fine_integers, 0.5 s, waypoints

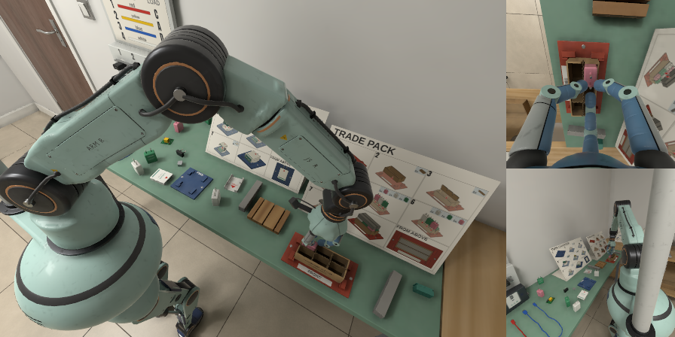R 286 -497 926, 2 6 -100, 89 -46 -1, 12, tips 0 -14 146, 12 7 147, -12 7 146. Base. Camera -69 -494 1537, 59 34 -73, 52 -86 2
28612,-49682,92563,-26450,-16116,-705,1230,0,-1384,14641,1221,742,14723,-1247,703,14619,0,0,0

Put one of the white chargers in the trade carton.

28604,-49671,93267,-26439,-16104,-707,1276,0,-1421,14644,1213,735,14621,-1265,701,14616,-24,15,1
